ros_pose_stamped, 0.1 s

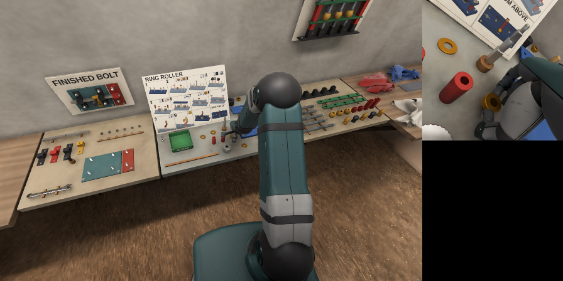R 638 -31 3, 0 0 -100, 100 -8 0, 13, tips 18 27 106, 18 65 107, 6 44 71. Base. Head -7 51. Camera 16 164 770, 62 -8 -78, -12 -99 0
pose: {position: {x: 0.6376, y: -0.0311, z: 0.0030}, orientation: {x: -0.734, y: -0.679, z: 0.002, w: 0.001}}
gripper: {position: 0.0126}
thumb: {thumb_x: 0.0177, thumb_y: 0.0268, thumb_z: 0.1059}
index: {index_x: 0.0177, index_y: 0.0651, index_z: 0.1074}
middle: {middle_x: 0.0062, middle_y: 0.0437, middle_z: 0.0711}
base: {forward: 0.0000, left: 0.0000, turn_left: 0.000}
head: {pan: -0.122, tilt: 0.895}

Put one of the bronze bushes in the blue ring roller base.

pose: {position: {x: 0.6377, y: -0.0310, z: 0.0209}, orientation: {x: -0.734, y: -0.679, z: 0.002, w: 0.001}}
gripper: {position: 0.0000}
thumb: {thumb_x: 0.0176, thumb_y: 0.0315, thumb_z: 0.1048}
index: {index_x: 0.0187, index_y: 0.0592, index_z: 0.1054}
middle: {middle_x: 0.0062, middle_y: 0.0437, middle_z: 0.0688}
